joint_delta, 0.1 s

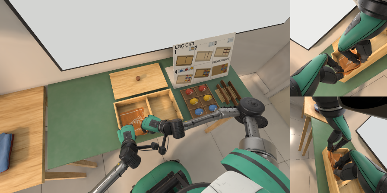R joints 62 59 -72 137 38 -65 51, 406 -74 133, 9 5 -99, 86 50 10, 0, tips 17 38 125, 25 51 126, 6 48 126, -10 43 56, -22 42 51. L joints 58 37 -68 128 27 -82 58, 430 6 140, 10 -4 -99, -93 35 -11, 0, tips 15 -36 126, 24 -49 125, 8 -49 127, -10 -43 56, -22 -42 51. Torso joints 254. Base. Camera 247 55 909, 37 -27 -89, -57 -82 1

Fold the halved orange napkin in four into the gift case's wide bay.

R500500500500501500499500t499514495i497491497m499492495r499500501l500500500 L500500500500501500500500t501483495i497507497m498508495r500500500l500500500 B500500500
